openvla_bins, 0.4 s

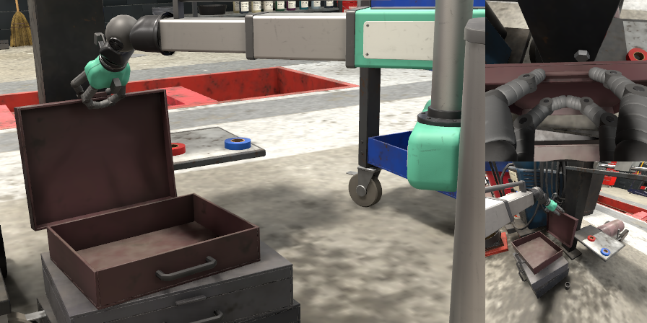R -334 -144 1556, -39 46 80, 84 -18 51, 52, tips 19 -32 146, 18 36 146, -18 4 138, -18 -5 139. Camera 827, -3 -96 -28

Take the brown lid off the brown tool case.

127 153 138 94 135 107 75 128 128 128 128 128 128 128 128 128 128 128 128
